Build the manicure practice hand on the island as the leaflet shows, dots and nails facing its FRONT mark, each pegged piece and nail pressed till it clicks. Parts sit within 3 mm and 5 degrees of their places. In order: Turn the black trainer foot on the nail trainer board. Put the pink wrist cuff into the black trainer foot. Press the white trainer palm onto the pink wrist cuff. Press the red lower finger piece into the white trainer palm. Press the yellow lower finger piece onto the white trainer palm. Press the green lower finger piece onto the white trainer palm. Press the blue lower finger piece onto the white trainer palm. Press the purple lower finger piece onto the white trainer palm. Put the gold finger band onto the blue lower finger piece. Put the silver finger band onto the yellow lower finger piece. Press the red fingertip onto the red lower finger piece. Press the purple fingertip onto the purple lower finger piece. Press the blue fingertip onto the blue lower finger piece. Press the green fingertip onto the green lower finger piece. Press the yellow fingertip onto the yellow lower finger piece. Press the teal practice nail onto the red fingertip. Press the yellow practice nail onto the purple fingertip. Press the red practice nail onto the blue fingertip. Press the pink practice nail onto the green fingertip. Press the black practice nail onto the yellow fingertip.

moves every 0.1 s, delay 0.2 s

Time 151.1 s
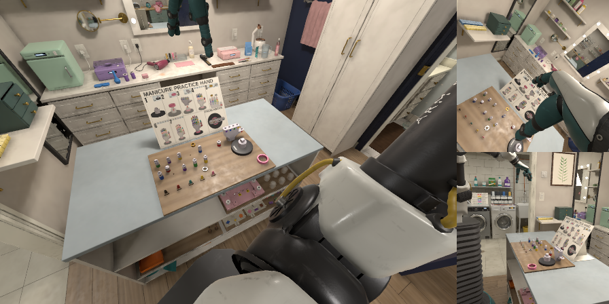C547 R480526359487598512427482566096t515488623i524605624m506606625r490540567l479539560e568483287 E452546

R503500509500501500500
R505500512500502500500
R506501515
R507502519501502501500
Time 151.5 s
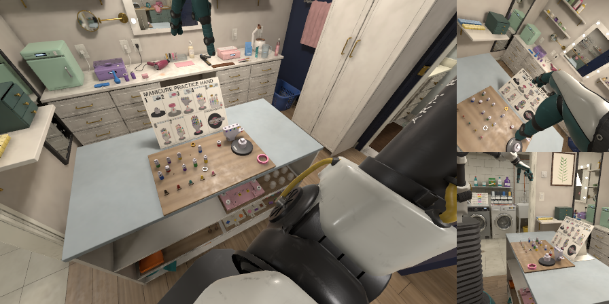C547 R482527362487598512428482567096t515488623i524605624m506606625r490540566l479539560e570486290 E452546

R508503522501503501500
R510505525501505501500
R512507528500505501500
R513509530500506501500
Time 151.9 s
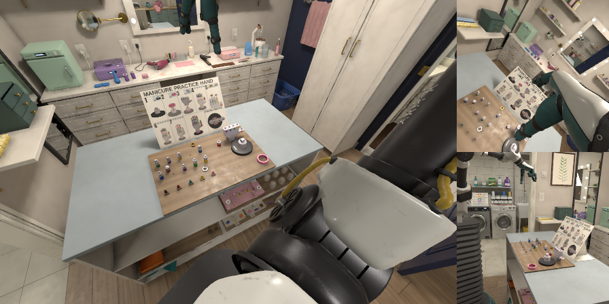C547 R485528370486598513430481569096t515488623i524605624m506606625r490540566l479539560e573492297 E452546

R515512533500507501500
R517516535501509501500
R518520536500510501500
R519523537500511502500
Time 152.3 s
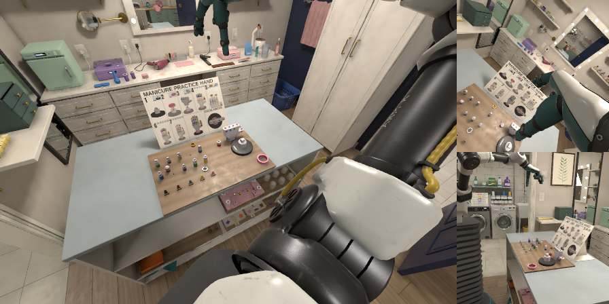C547 R491533382485598514437480575096t515488623i524605624m506606625r490540566l479539560e577502307 E452546

R519527537499512502500
R520531536499513501500
R520536535499514501500
R520540533498515501500
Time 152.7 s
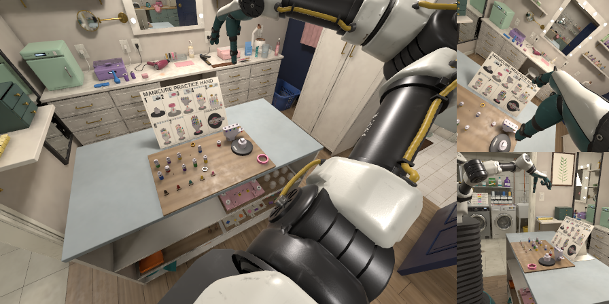C547 R499543397484598515450479584096t515488623i524605624m506606625r490540566l479539560e580520318 E452546

R520544531498516501500
R520547528497517500500
R519550523497517500500
R518552519496517499500
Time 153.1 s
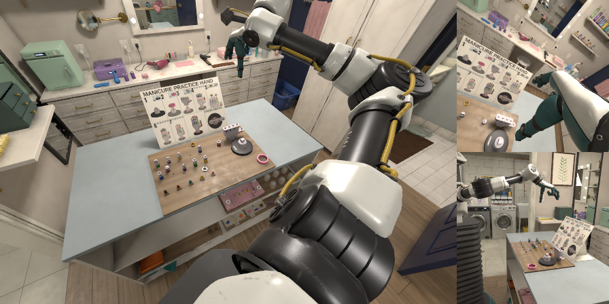C547 R509562411486598514471482594096t515488623i524605624m506606625r490540566l479539560e579546328 E452546

R515554514496516499500e486551505
R515554511496517498500
R512554506496516499500
R510552502495515498500
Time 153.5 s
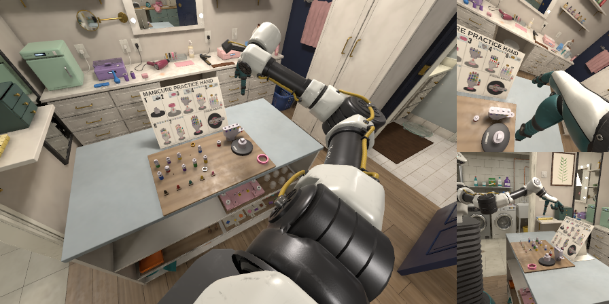C547 R515581418489599512490487599096t515488623i524605624m506606625r490540566l479539560e575561330 E452546

R509550498495515497500
R506547495496514498500
R505542493496512497500
R505538491496511497500
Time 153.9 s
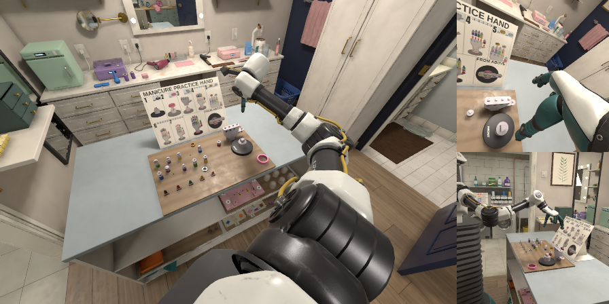C547 R520602419493600507511494599096t515488623i524605624m506606625r490540566l479539560e568580329 E452546

R503534491497510497500
R502529491497509498500
R501524491497507498500
R500518492498506498500
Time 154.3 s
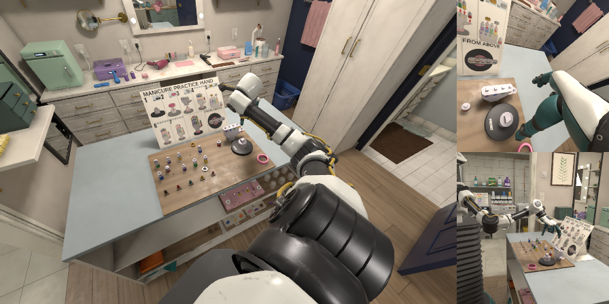C547 R522617416497600503526498597096t515488623i524605624m506606625r490540566l479539560e563592327 E452546

R500513493499504498500
R500509495499503499500
R500504496
hold
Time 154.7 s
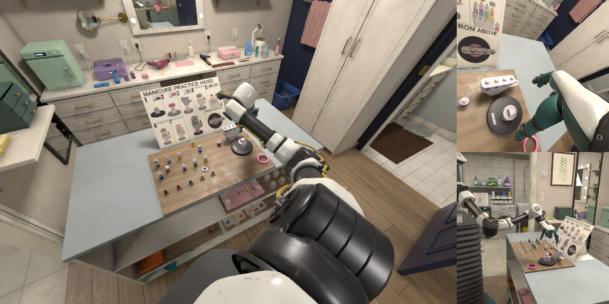C547 R522625413500600500533500595096t515488623i524605624m506606625r490540566l479539560e559598325 E452546

hold
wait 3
R499496499
R499496498
hold
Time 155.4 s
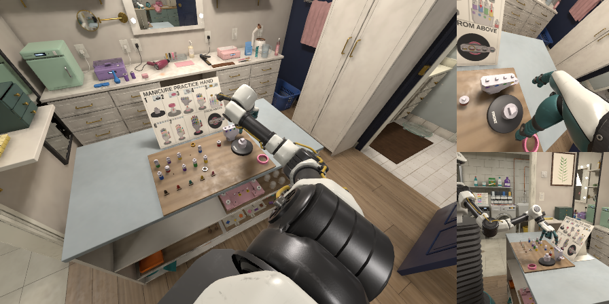C547 R522626413500600500534500594096t515488623i524605624m506606625r490540566l479539560e558599324 E452546

hold
hold
R500506499t500508501i500489501m500492500
R500514499t500512501i500485501m500488500
R500525498t500513501i500487500m500488500
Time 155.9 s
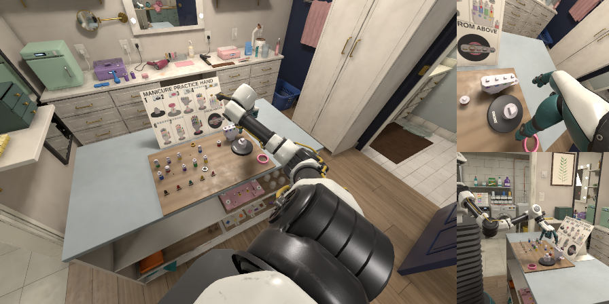C547 R522625413500600500534500594096t515488623i524605624m506606625r490540566l479539560e558599324 E452546

R500530499t500512500i500489500m500488500
R500534498t500512500i500495500m500488500
R500534499t500505500i500495500m500494500
R500531498t500505500i500496500m500495500
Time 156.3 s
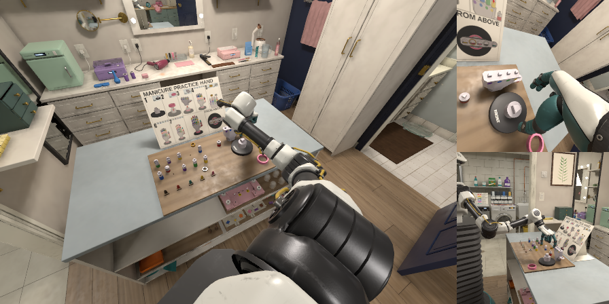C547 R522636413500600500534500594069t515504624i524587625m506590625r490540566l479539560e556604321 E452546

R500527498t500505500r500500499
R500523499t501519498i499491499m500491498r500500497l500500498
R500520499t500506500i500497500m500497500r500500499l500499500
R499518499t500496500i500502500m500501500r500500501
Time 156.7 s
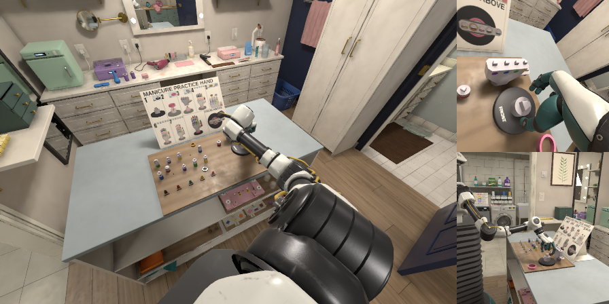C547 R522648412500600500534500594055t515512624i524582625m506583625r490540566l479539560e553609318 E452546

R500515499l500500501
R499509499t500493500
Rt500497500
Rt500499500
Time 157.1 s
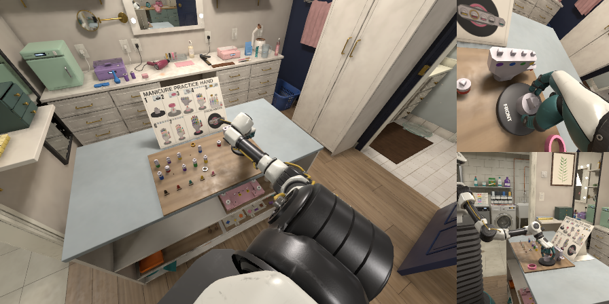C547 R522655413500600500534500594053t515514624i524581625m506582625r490540566l479539560e551611316 E452546

hold
hold
Rt500513500i500488500m500488500
hold
Rt500512500i500488500m500488500
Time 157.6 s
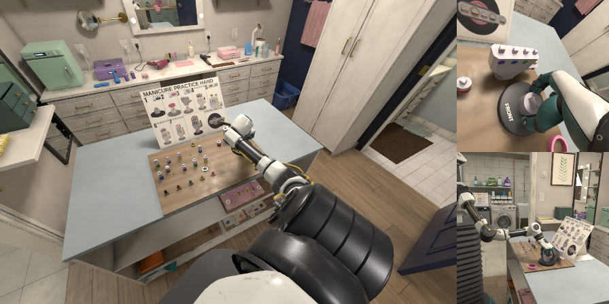C547 R522656413500600500534500594055t515511624i524582625m506582625r490540566l479539560e551611316 E452546

Rt500499500i500499500m500499500
Rt501517496i499493498m500493497r500501498l500500499
Rt503535488i498484495m500485494r500500497l501500497
Rt505546481i497478493m499479491r500500497
R500498499t505544481r500500497l501501497
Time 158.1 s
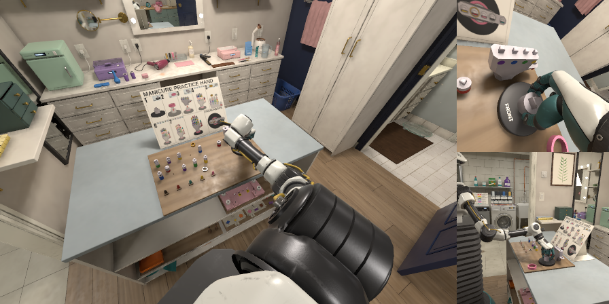C547 R522656413500600500534500594037t515520624i524572625m506572625r490540565l478539559e551611316 E452546

Rt505545480i497475492m499477491r500500497
Rr500500497l500500498
R501496499r500500497l500500498
R501492499
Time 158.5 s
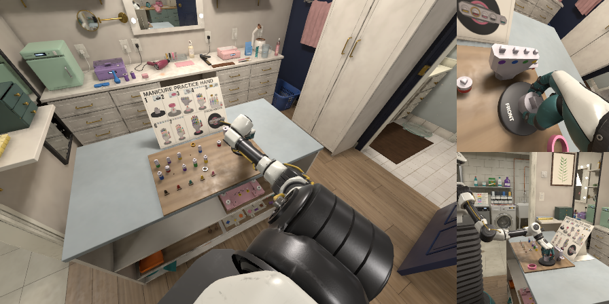C547 R522656413500600500533500594035t515522624i524572625m505572625r490540561l479540555e551611316 E452546

R500490499500496500500r500501497l500501498
R500487499501489500500
R500486499501482500500
R500487499501477500500r500501499l500501498
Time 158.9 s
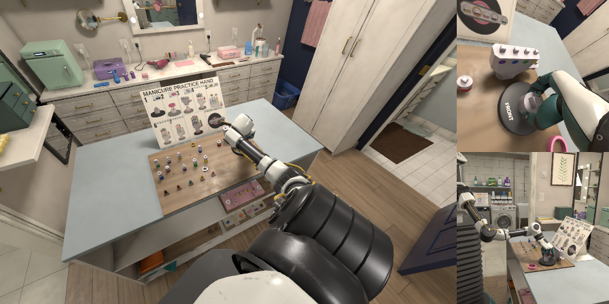C547 R522656412500600499530501595035t516522624i524572625m505572625r490541558l479541553e552611315 E452546

R500489499501475500500
R499492499501474500500
R499494500501478501500r499501499
R499496500
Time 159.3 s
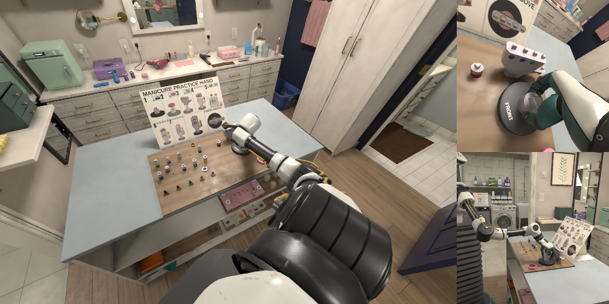C547 R522655412501600499496501600035t516521624i524572625m505572625r490542557l478542551e563605315 E452546

R500499499
R499499498500500500500
R500499497
hold
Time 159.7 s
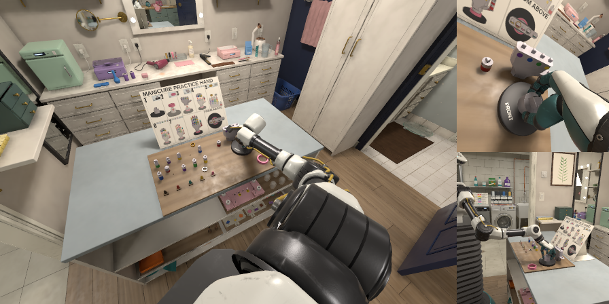C547 R522656412500600500485500599035t515521624i524572625m505572625r490542556l478542551e565603316 E452546

hold
Rt501525493i499487497m501488496
Rt500499500i500499500m500499500
Rt500498500i500502500m500502500
Rt500496500i500504500m499504500
R500499498t500489499i500510499m500510499r500499502l500499501
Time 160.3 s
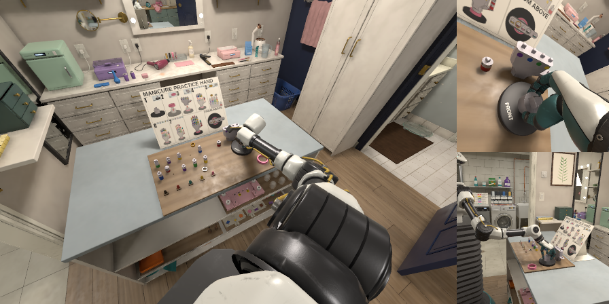C547 R522656413500600500485500599037t515521624i524573625m505573625r490542556l478542551e564604316 E452546

Rt500489500i500512500m501513500r501497503l501497503
Rt500494500i500506500m501507500r500499506l501498505
Ri499500500m501500500r500499504l500499503
R500495499t500502500i500497500r500500503l500500502
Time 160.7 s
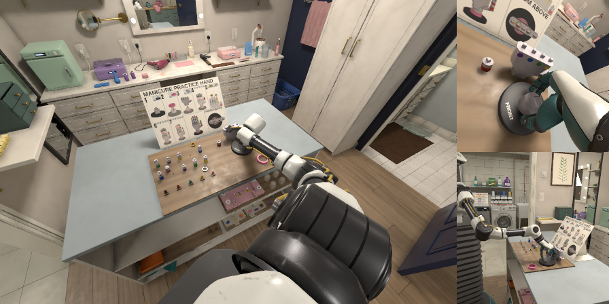C547 R522656413500600500485500599056t515511624i524582625m505582625r490541558l478540552e564604317 E452546

R500488499r500500502l500500502
R500478498500503500500r500500502
R500468498500508500500r500500502
R503466495500516500500r500500502l501500502
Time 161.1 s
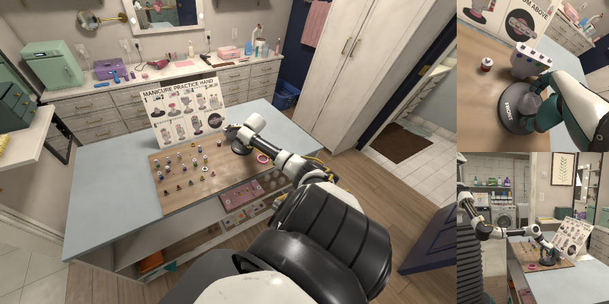C547 R522654413500600500485500599056t515511624i524582625m506583625r490540563l478539556e566602317 E452546

R509472491500526500500r500500502
R516484484500533500500
R523494479500536499500l500500501
R529503474500536499500
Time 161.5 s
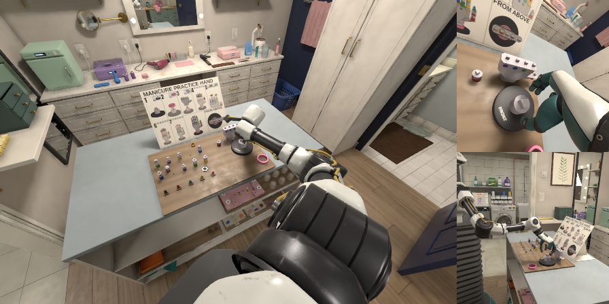C547 R525643410499600500512500599056t515511624i524582625m506583625r490540565l479539559e569597318 E452546

R533507470500536499500
R534509469500536500500
R531509472499536500500
R526512476499536500500
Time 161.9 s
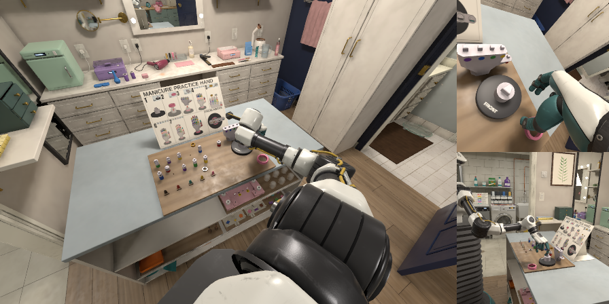C547 R536644400500600501557500582056t515511624i524582625m506583625r490540566l479539559e575594316 E452546

R522515479499536499500
R516519484499532499500
R508520491499523499500
R502516496499514500500
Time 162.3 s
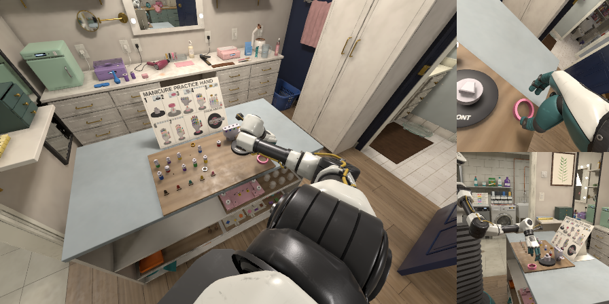C547 R546650392500600501589500546056t515511624i524582625m506583625r490540566l479539559e572600314 E452546

R500508498
hold
hold
hold
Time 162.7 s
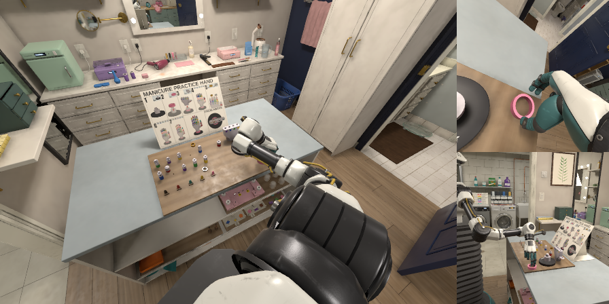C547 R548655390500600500595500530056t515511624i524582625m506583625r490540566l479539559e566606313 E452546

hold
R500506499t500494500i500506500m500506500
R500513499
R500517499
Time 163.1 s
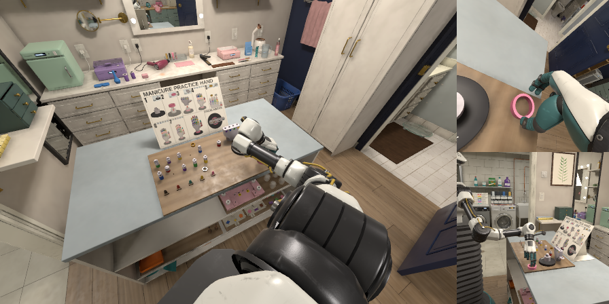C547 R548655390500600500595500530056t515511624i524582625m506583625r490540566l479539559e566606313 E452546

R499516499
R499510499
hold
hold
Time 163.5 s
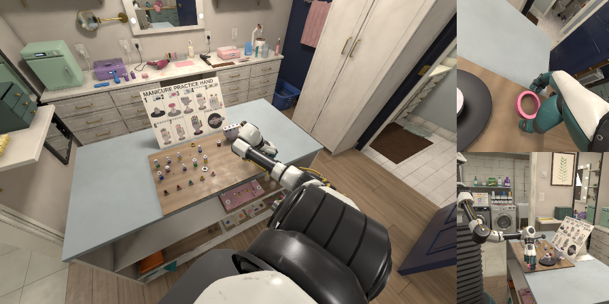C547 R548662390500600499595500530067t515505624i524588625m506588625r490540566l479539559e563609311 E452546

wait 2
Rt500513500i500488500m500488500
hold
Rt500512500i500488500m500488500
Rt500503500i499500500m500501500
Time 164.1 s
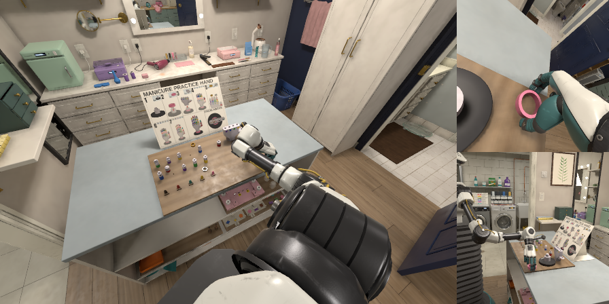C547 R548663390500600500595500530055t515511624i524582626m506582625r490540566l479539559e563610311 E452546

Rt501510499i499498499m500499499r500501498l500500498
Rt501518498i499495499m500496498r500500497
Ri499492499m500494498r500500497l501500497
Rt501517497i499489499m500491498r500500497
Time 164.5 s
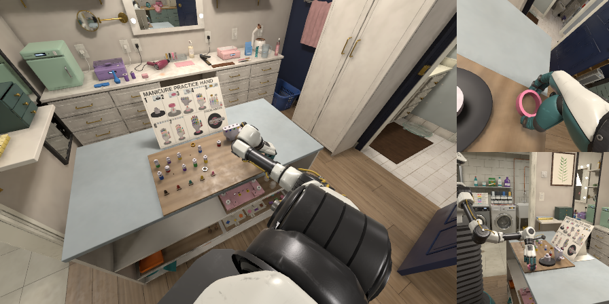C547 R548663390500600500595500530052t515514624i524581625m506581625r490540565l479539558e563610311 E452546

R500496499m500490498r500500497l501501498
R499490499t501517497i499489499r500500497l501501498
R499482500r500500497l500500498
R499473500m500492499l500500498
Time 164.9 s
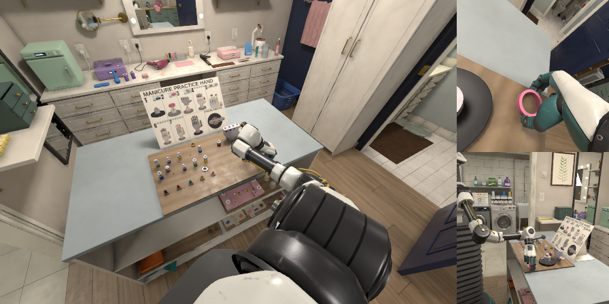C547 R548662390500600500595500530050t515514624i524580625m506579625r490540561l479540555e563610311 E452546

R493468505500501500500r500501497l500500498
R484464513
R474466523500502500500
R467472528r499501499l500501499
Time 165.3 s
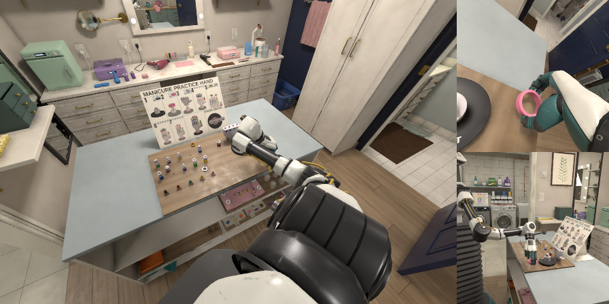C547 R546652392500600500595500530050t515514624i524580625m506580625r490541558l479540553e565606314 E452546

R463477531
R461481532500501499500
R464487530r500501499l500501499
R468498526501501499500
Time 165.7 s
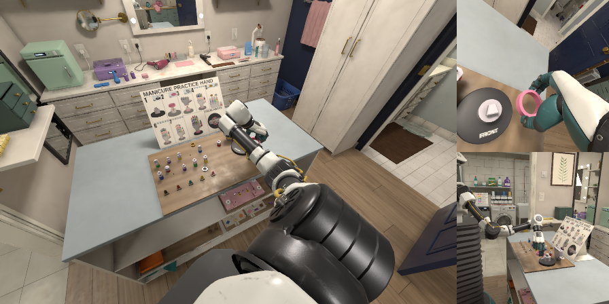C547 R534642403500600499596500528050t515514624i524580625m506580625r490542557l478541552e545608321 E452546

R478507518
R489513509
R498512502
hold
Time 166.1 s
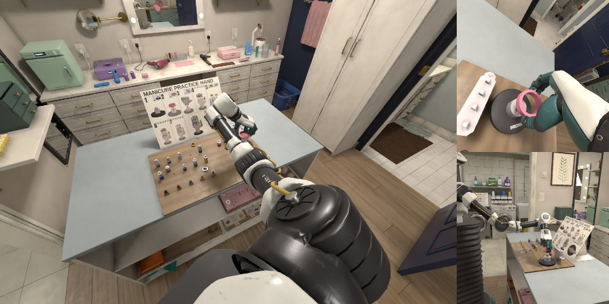C547 R523643413501600499596499527050t515514624i524580625m506580625r490542556l478542551e521602328 E452546

hold
hold
hold
hold
R500503498
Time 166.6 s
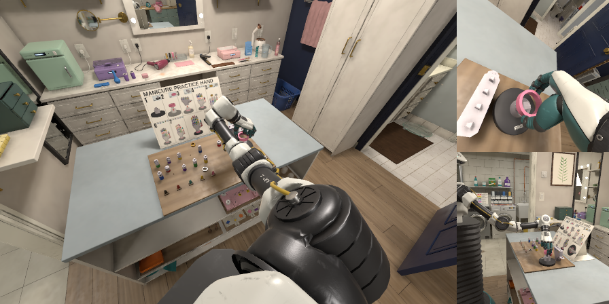C547 R523645413501600500596499527050t515514624i524580625m506580625r490542556l478542551e520603328 E452546

R500508497499500501500
R500512497
R500511498
R499510498
R500508498
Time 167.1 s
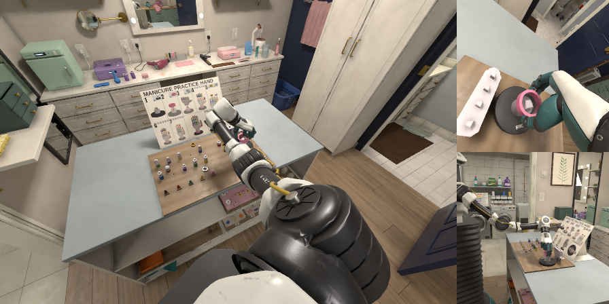C547 R523648413500600499596500527050t515514624i524580625m506580625r490542556l478542551e520603328 E452546

R500504498
hold
hold
hold
